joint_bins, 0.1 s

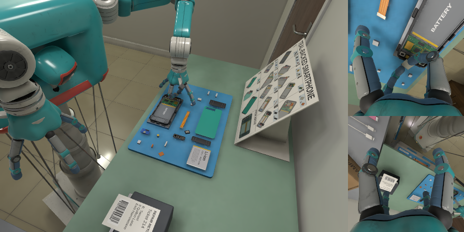R joints 88 54 -62 121 103 -97 -3, 356 -150 224, 0 0 -100, 0 100 0, 126, tips 0 -73 123, 72 0 123, 0 72 123, -72 0 123. L joints 64 87 -83 130 -101 67 -32, 328 355 41, 1 0 -100, -3 -100 0, 13, tips 0 14 110, 86 0 116, 0 -13 110, -87 0 116. Torso joints 464. Camera 692 -221 592, -38 60 -70, 81 59 6

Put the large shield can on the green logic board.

128 128 128 128 128 128 128 255 128 128 128 128 128 128 128 128 128 128 128 128 127 124 129 131 127 129 145 19 128 128 128 128 128 128 128 128 128 128 128 128 128
